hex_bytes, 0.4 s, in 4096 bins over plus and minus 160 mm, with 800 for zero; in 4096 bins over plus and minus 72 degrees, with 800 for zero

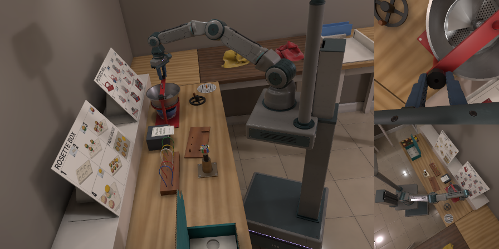R -248 789 1624, 0 100 0, -60 0 -80, 28. Base. Camera 995, -7 58 81, 99 13 0

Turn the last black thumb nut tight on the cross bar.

7FC7FE8017FF7FBD93FFF8028007FF
